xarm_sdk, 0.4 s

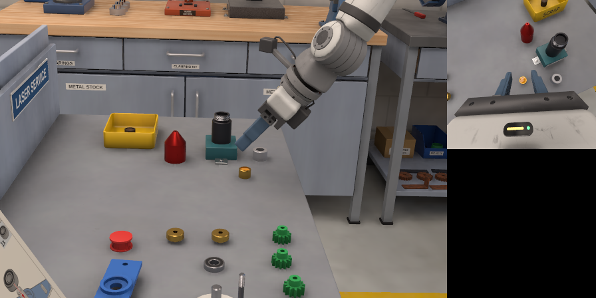R 629 -197 76, 46 -43 -78, -68 -73 1, 41. Camera 1102 703 453, -40 -84 -37, -91 42 4
arm.set_servo_cartesian([629.4, -197.4, 75.6, 179.6, -39.2, -42.6])
arm.set_gripper_position(317)

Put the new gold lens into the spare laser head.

arm.set_servo_cartesian([627.2, -194.4, 53.1, 179.7, -39.0, -42.4])
